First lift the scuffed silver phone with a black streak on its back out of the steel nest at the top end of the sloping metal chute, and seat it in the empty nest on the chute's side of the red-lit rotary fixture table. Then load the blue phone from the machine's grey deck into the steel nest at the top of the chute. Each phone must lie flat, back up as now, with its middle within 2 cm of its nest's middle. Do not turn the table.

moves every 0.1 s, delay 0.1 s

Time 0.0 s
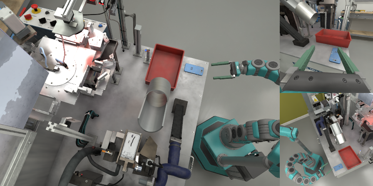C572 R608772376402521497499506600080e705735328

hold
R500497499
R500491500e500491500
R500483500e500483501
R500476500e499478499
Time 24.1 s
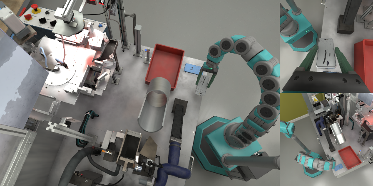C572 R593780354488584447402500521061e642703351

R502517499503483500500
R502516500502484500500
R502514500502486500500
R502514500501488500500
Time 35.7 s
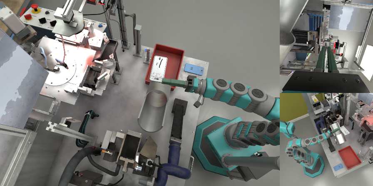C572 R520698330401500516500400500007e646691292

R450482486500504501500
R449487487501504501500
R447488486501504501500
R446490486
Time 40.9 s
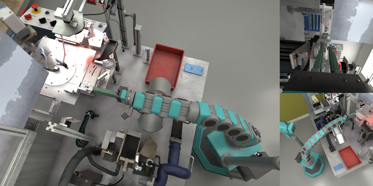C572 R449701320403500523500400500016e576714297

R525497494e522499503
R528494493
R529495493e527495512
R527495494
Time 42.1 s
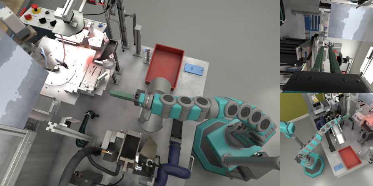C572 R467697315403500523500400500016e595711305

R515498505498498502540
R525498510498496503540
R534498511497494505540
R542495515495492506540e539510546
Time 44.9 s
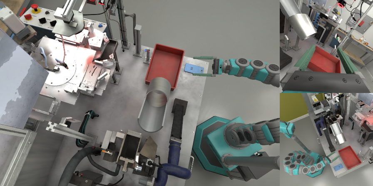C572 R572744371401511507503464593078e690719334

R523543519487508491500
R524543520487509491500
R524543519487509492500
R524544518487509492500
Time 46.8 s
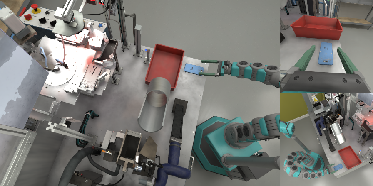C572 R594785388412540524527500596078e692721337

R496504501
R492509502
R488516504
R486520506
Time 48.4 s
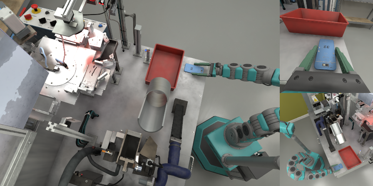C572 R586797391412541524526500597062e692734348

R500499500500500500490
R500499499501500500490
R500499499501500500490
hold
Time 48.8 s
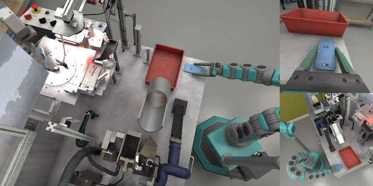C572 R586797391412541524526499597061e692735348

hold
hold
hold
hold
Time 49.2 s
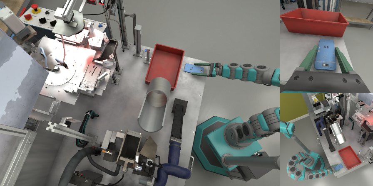C572 R586797391412541524526499597061e692735348

R501494499
R501488498499499499500
R501479497499498498500
R501472495500497498500
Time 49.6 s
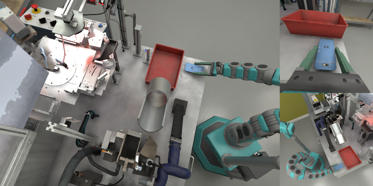C572 R586793391412542523525500597061e690730347

R500464490500496498500
R499458487500494498500
R497456480500491498500
R495457475499489498500
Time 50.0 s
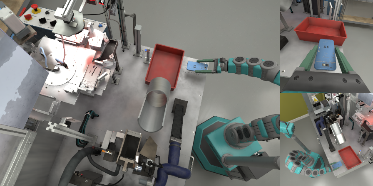C572 R586777386413546516518499598061e679712336

R494456471500488498500
R492456467500487499500
R492456467499486499500
R493457467499485498500
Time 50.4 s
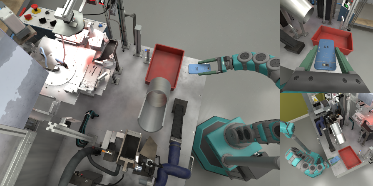C572 R583756371414551499498499600061e668696321

R491458467500486499500
R488459466499487500500
R484462466499488500500
R479465466499490500500
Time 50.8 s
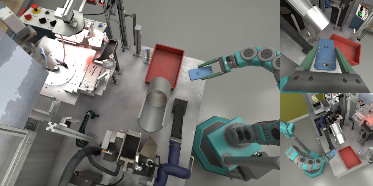C572 R578740358417553484481499598061e663691316

R473468465500491501500
R469471465500492501500
R469473465499493501500
R468472466499493502500
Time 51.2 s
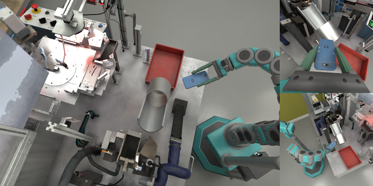C572 R566727342420555474469500595061e655687310

R468472466499493502500
R468473466500494501500
R468471466500494502500
R468473466499493502500
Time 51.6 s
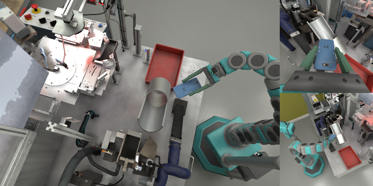C572 R551716326423555466459500591061e646684306

R467476467499493502500
R466479467499493502500
R464483465499493502500
R463490466498493502500
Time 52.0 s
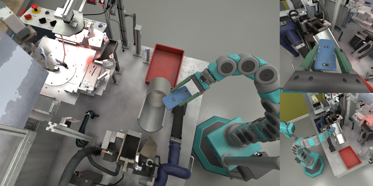C572 R536706311427555458450499586061e636683305

R461495467498493503500
R460498467498494503500
R459499466498494503500
R459499468498493503500
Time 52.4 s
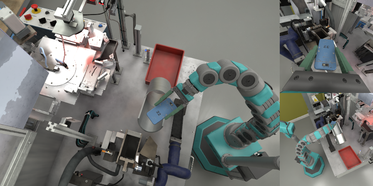C572 R519705295432553450441500581061e621686306

R462500469498492503500
R466503472498492502500
R472505475498491502500
R477507477498490502500e463526520
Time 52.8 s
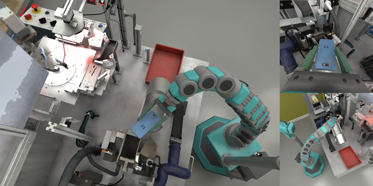C572 R503707281438552442431500573061e604693311

R482510480498490502500
R485511482498489502500e461529521
R487509484499490501500e458532520
R488509488499492500500e459532515
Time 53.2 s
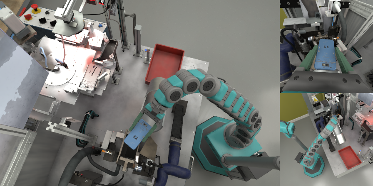C572 R495712271447551432421500561061e588704318

R492507492499494500500
R495505495499496500500
R498501498
hold
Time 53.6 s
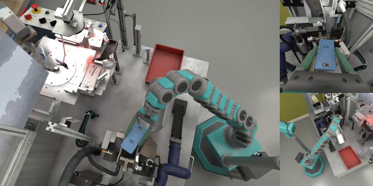C572 R492715268453550427416501554061e575713322

hold
hold
hold
R502499500
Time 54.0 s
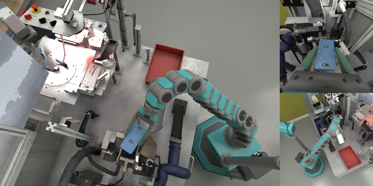C572 R491715268453550427416500555061e574714322

R503499500
R503499500
hold
hold
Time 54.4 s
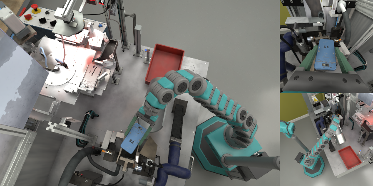C572 R492715268453550427416500555061e575714322

R502504496500498501500
R502510492500496501500e490513504
R501515489500494500500e484520503
R501518486500493500500
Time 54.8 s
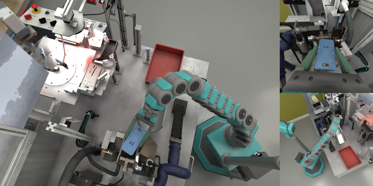C572 R492718266455550426414500551061e573716323

R500516487500494500500
R499512490500495500500
R499507491
R500504490500498500500
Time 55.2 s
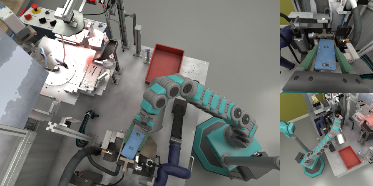C572 R491725261462550422410500544061e567723323

R500501492500498500500
R500502493501498500500
hold
hold
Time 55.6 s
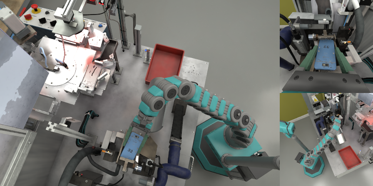C572 R490725258463549421409500542061e566723321

R500500499501498500500
R500500499501497500500
R500500498501498500500
R500501498500499500500
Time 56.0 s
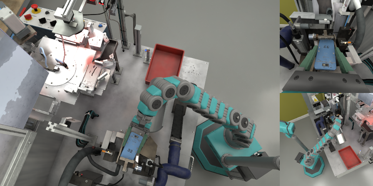C572 R490725258466550420408500540061e565722319

R501501498500499500500
hold
R502500499
hold
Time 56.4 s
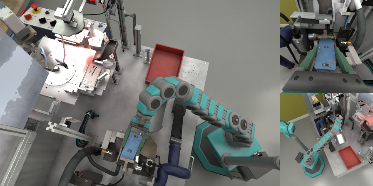C572 R489725258466550420408500539061e563723317

hold
R502501498501500500509e503496499
R501501498e506492497
R500501499501501500500e506492495
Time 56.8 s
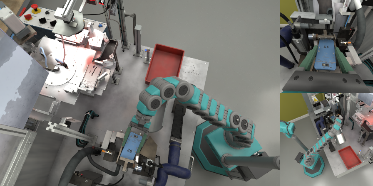C572 R489725259466550420408500539061e564722317

R500501499500502500500e505493496
R499500499500502500500e503496496
R498500499501502500500e501498496
R497501499e500499496
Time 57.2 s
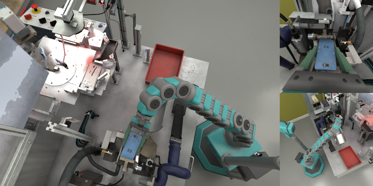C572 R489726258466550421408500540062e566719316

R497501500e501500496
R498500500500502501509e503497497
R499500500e505494499
R499500500e504495498
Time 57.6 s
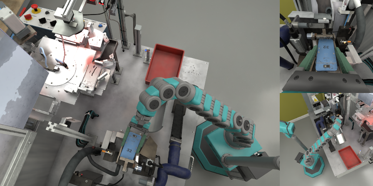C572 R488726258465550421409500540062e566719315

Re502497497
hold
hold
hold
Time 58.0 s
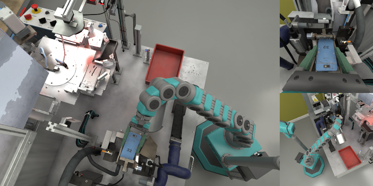C572 R488726258465550421409500541063e567719315

hold
R498499499501501501509
hold
R497499498
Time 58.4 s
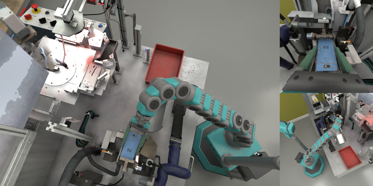C572 R488726259465550421408500540063e566720316

hold
hold
hold
hold
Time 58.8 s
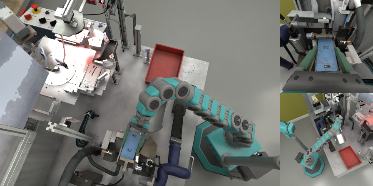C572 R488726258465550421408500540063e565721316

R497499498500501500510
R497499498500501500503e497503498
R499499496500501501497e505492498
Re506493499
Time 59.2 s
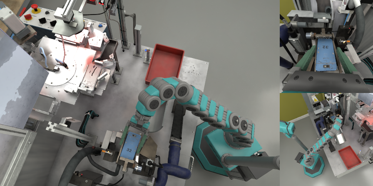C572 R488726259465551421409500541073e563723316

R500499498
hold
R499500498499501500497
hold
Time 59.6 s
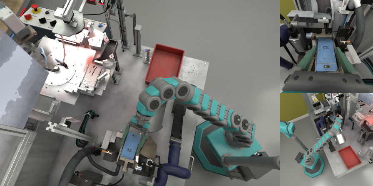C572 R488726259465550421408499540069e565721316

hold
hold
hold
hold
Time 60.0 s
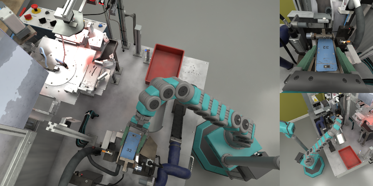C572 R488726259465550421409500540067e565721316

R499499498
hold
hold
R501499500
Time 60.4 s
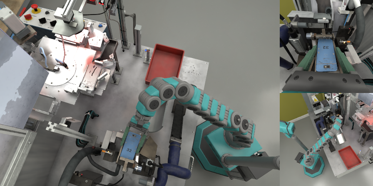C572 R488726259465550421408500540066e565721316

R502499502
R502499503
R501499503
R500499502
R499499502
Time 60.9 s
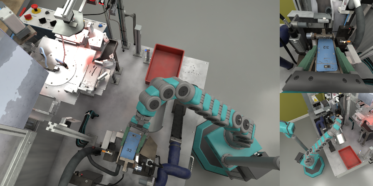C572 R488726259465550421409500540066e566720316

hold
hold
hold
hold
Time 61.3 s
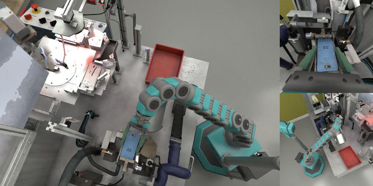C572 R487726259464550421409500541066e566720316

hold
hold
hold
hold
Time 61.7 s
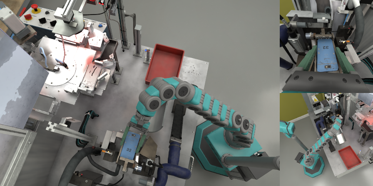C572 R487726259464551421409500541066e566720316

hold
hold
hold
hold
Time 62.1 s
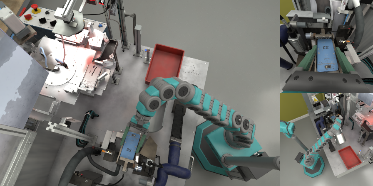C572 R487726259464551421409500541066e566720316

hold
hold
hold
hold
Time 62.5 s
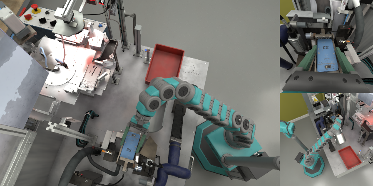C572 R487726259464551421409500541066e566720316

hold
R502498501
R503497501
R504497503
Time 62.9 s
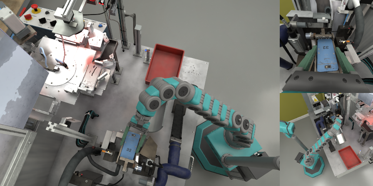C572 R487726259464550421409500541066e566720316

R504498504
hold
R501499503499501501497
R501498502499500501496
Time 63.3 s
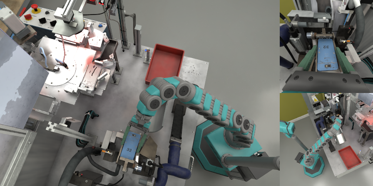C572 R488726259465551421409500541066e567719316

hold
hold
hold
hold
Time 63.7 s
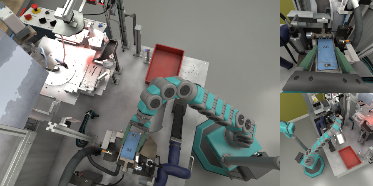C572 R488726260463550422409499542062e569717316

hold
R501501497
R500501496
hold
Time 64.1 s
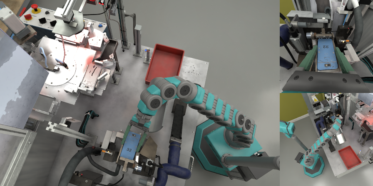C572 R488726260463550422409499542063e569717316

R501500498500500499507
hold
hold
hold
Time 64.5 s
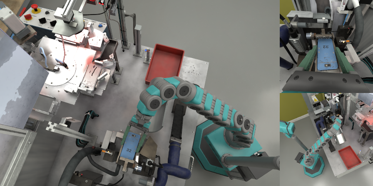C572 R488726259464550422409500542068e567718316

hold
hold
R503497500500500501503
R503494502500502501510
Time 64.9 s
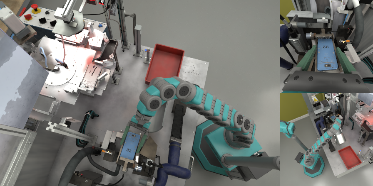C572 R488726259464550422409500542072e568717316

R505489504500505500500
R507484507500508500500
R511476511500511501500
R515473515500514500500
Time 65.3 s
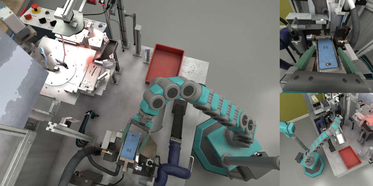C572 R489722261458550424412500548080e575711314

R518470518501515500500
R519469519501515500500
R517472518501514500500
R516474515501512500500
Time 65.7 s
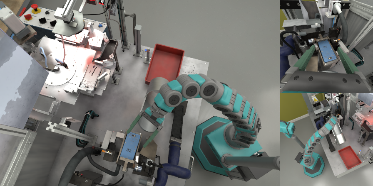C572 R496710269443550434424500565080e593697310

R512483511500509500500
R508488507500506500500
R504494503
hold
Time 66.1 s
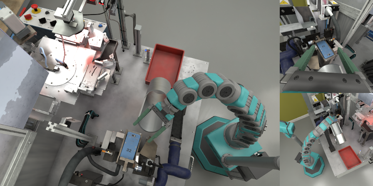C572 R501701274434550443434500575080e603691307

hold
R502499500
hold
hold
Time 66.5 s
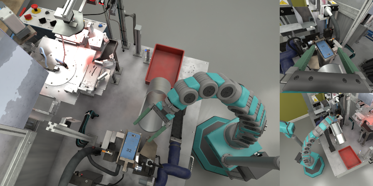C572 R501701274434550443435500576080e603690307

R501499500
hold
hold
hold
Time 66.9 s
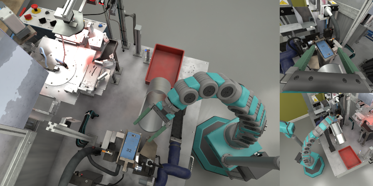C572 R501701274434550443435500576080e603691307

hold
hold
hold
